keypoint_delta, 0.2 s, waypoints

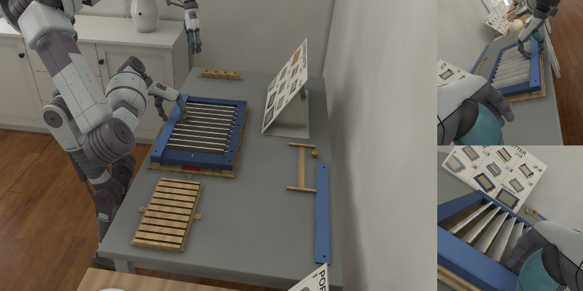R -185 872 1387, 12 99 -2, 98 -12 -16, 44, tips 21 27 153, 30 91 154, 6 90 154. L -121 744 1805, 1 100 0, -31 0 95, 50, tips 22 -23 153, 29 -93 155, 6 -93 154. Base. Camera 1736, 0 59 81, 100 0 0

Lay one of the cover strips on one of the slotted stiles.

R501489499495501501503501499t500500500i499502500m500500500 L500500500499500504501500495t500500500
